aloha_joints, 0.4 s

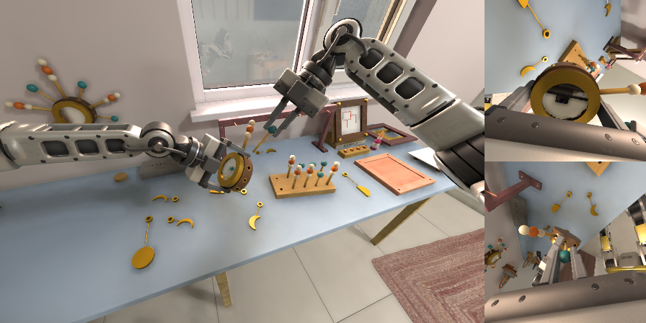R joints 86 23 -60 72 -73 96 -99, 496 -35 297, -16 55 -82, -50 -76 -42, 20. L joints 95 52 -104 115 -84 30 -82, 456 56 180, 29 -71 -64, 53 -44 73, 104. Torso joints 362. Base. Camera 126 8 487, 77 7 -63, 9 -100 0
[1.650, 0.914, -1.810, 2.009, -1.462, 0.524, -1.424, 0.95, 1.502, 0.397, -1.044, 1.254, -1.271, 1.678, -1.725, 0.18, 0.362, 0.000, 0.000, 0.000]

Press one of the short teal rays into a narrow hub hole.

[1.651, 0.916, -1.809, 2.011, -1.461, 0.523, -1.425, 0.86, 1.465, 0.389, -1.059, 1.299, -1.292, 1.632, -1.702, 0.00, 0.362, 0.000, 0.000, 0.000]
